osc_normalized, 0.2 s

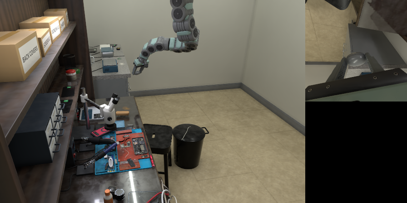R 427 -368 212, 37 -43 -83, 76 65 0, 57. Base. Camera 160 1458 856, 7 -89 -44, -100 -8 0

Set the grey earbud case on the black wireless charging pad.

[0.000, 0.000, 0.000, 0.000, 0.000, 0.000, 0.02, 0.061, -0.341, -0.065]
